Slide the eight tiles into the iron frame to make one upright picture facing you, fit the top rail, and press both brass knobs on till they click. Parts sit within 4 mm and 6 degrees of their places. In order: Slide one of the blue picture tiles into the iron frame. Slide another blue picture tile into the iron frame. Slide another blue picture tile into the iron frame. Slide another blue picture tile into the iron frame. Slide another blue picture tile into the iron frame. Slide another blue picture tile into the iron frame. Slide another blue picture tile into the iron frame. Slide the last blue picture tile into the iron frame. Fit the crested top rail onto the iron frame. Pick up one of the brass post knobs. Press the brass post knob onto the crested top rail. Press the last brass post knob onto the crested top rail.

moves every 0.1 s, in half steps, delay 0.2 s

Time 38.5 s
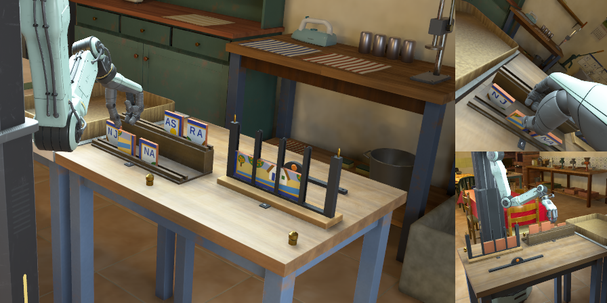C521 R431650697507600500568495574024t519534648i531578650m509577650r487548580e408623590

hold
hold
hold
R501500498
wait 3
R502518501t500502500i500495499m499497500
R503536499t500504500i500494499m499495500
R501540498i500494500m500495500
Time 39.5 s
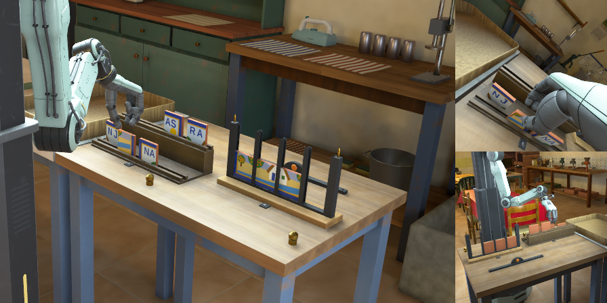C521 R431651697506600500567495574024t519534648i531578650m509577650r487548580e408623590

R500534500t500503500i500496500m500495500
R500520500t500503500i500496500m500495500
R500506500500500500500t500503500i500495500m500495500
R500500500t500503500i500495500m500495500
Rt500503500i500495500m500495500
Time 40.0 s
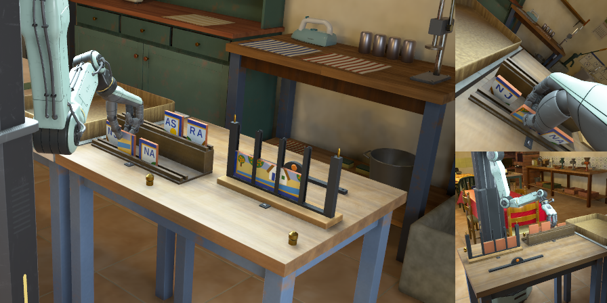C521 R431660696506600500567495574011t520540648i531570650m508569650r487548580e408623587

Rt500499500i500495500m500499500
Rt501509497i499496498m500496497r500500499
Rt502520493i498492496m499492495r500500496
Rt503529489i497489495m499488494
R500494500t503526490i497489495r500500496
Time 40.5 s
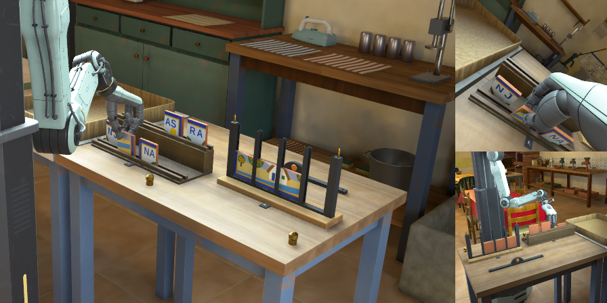C521 R431660696506600500567496574005t520541648i531565650m508566649r487548579e408623587

R500474500i497488495m499488494r500500497
R500448500i497487495r500500497
R500420500r500500497
R503404499r500501497
R513404492
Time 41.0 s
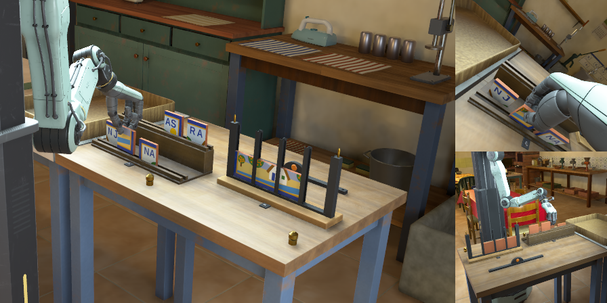C521 R431654696506600500568496574003t520543648i531565650m508566650r487548574e408623589

R529414483r500501497
R551424471
R567432460
R578440454r500502498
R581448450
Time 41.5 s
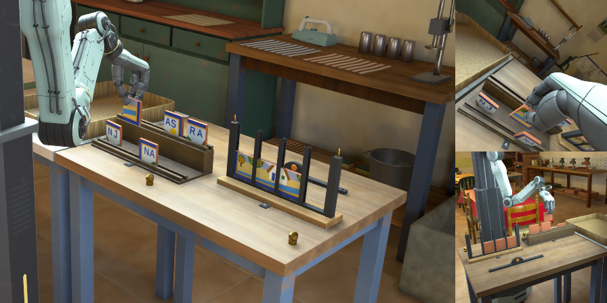C521 R438630693506600501567495574003t520543648i531565650m508566650r487550569e410621596

R584454449
R586458448
R586462448
R586466448
R589468447
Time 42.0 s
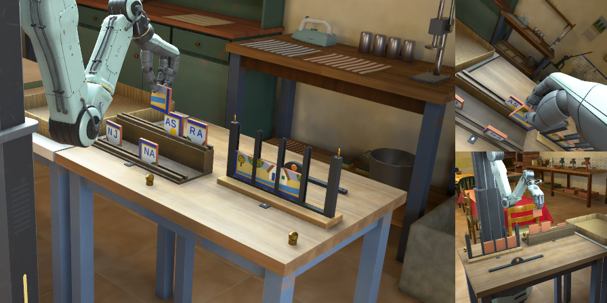C521 R460616679506600501567495574003t520543648i531565650m508566650r487552567e418621597

R589470447
R589472447
R589474447
R590478445
R592478446
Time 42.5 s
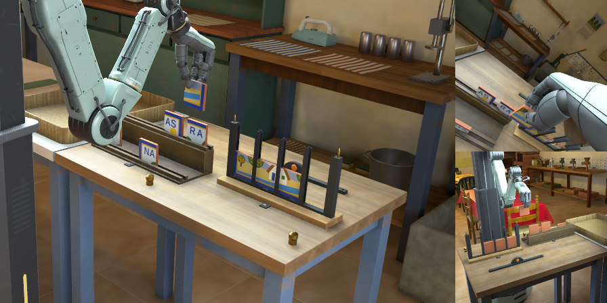C521 R485607664506600501567496574003t520543648i531565650m508566650r487552567e431619597

R592480446
R590482445
R590484445
R590486445
R592490446
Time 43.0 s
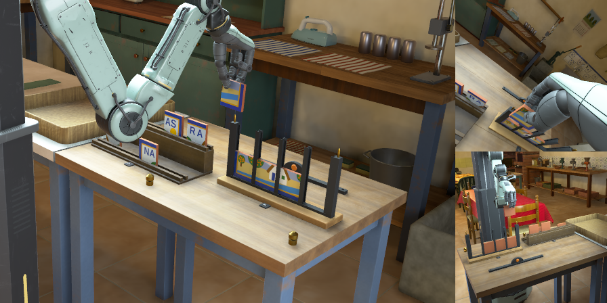C521 R510602648506600500567496574003t520543648i531565650m508566650r487552567e446614594

R592492446
R592494446
R590498445
R590504445
R589512447
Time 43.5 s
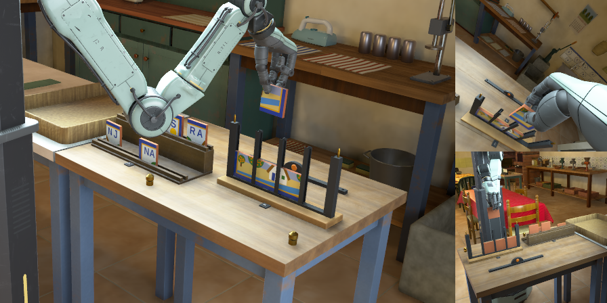C521 R539600632506600500567496574003t520543648i531565650m508566650r487552567e465606587

R584522449
R574532454
R554540468
R532544482
R513536492
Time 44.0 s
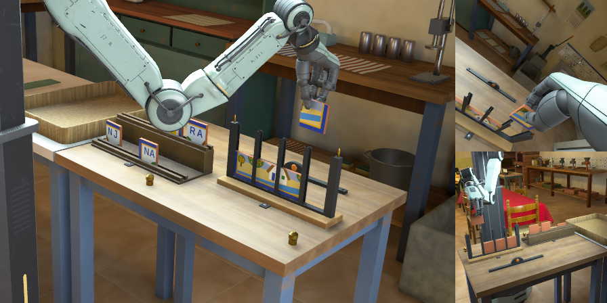C521 R562606617505600500567496574003t520543648i531565650m508566650r487552567e473600580

R503526499
R497514501
hold
hold
R499498502
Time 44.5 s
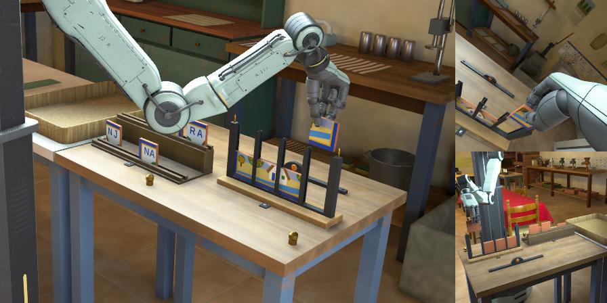C521 R565614615506600500567496574003t520543648i531565650m508566650r487552567e472602579

hold
hold
R499504502501498498500
R499510502500498494500
R497518501
R497524501
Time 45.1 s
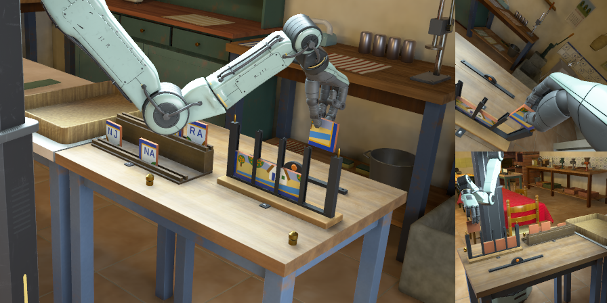C521 R565614616508600500567495574003t520543648i531565650m508566650r487552567e471602579

R500542500
R500560500
R500574500
R498582499
R498584499
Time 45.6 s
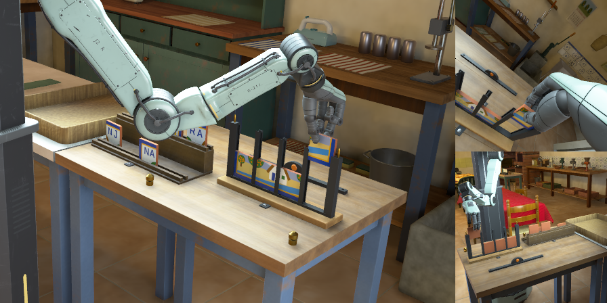C521 R565629616509600500567494574003t520543648i531565650m508566650r487552567e465607578

R497584501
R500578500
R500566500
R498546499
R497528501t501519494i497490496m499491496
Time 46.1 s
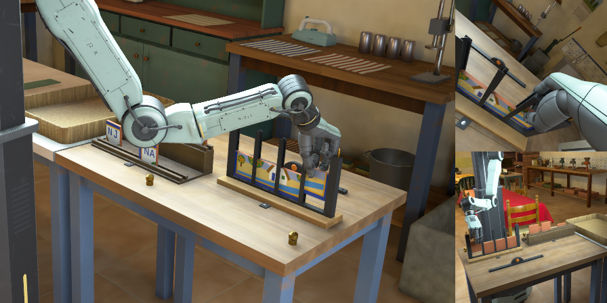C521 R565650616509600500567494574003t520543648i531565650m508566650r487552567e460610578

R500512500t500506499i499497499m500497499
R500502500t500499500i501500500m500501500
Ri501501500
Ri500501500
Rt500500499i499501500m500501500
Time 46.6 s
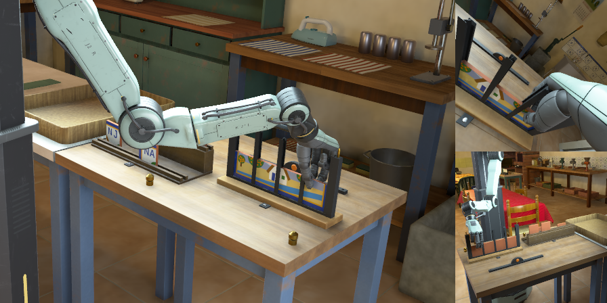C521 R565655616509600500567494574006t520541648i531566650m508567650r487552567e459611577

Rt500498500i500503500m500503500
Rt500493500i500509500m500509500r500499503
Rt500491501i500510500m500510500r500499506
Rt500494501m500507500r500499507
Rt500499500r500499507
